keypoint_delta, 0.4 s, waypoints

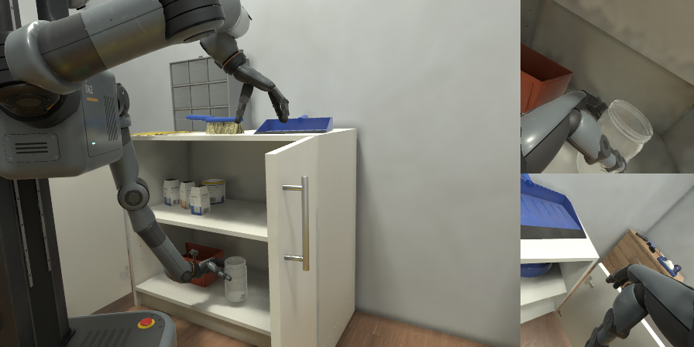R 1 0 892, 0 100 0, 100 0 10, 96, tips 17 -13 122, 29 106 123, 6 107 125, -18 107 121. L -143 602 1256, 91 40 -4, -5 0 -100, 78, tips 16 2 124, 28 -94 125, 6 -92 125, -16 -89 121. Camera 834, -1 16 99, 100 3 0

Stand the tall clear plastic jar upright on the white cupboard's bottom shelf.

R500506500 L500506501500500514498501484t500494501i501505501m500502500r500499500
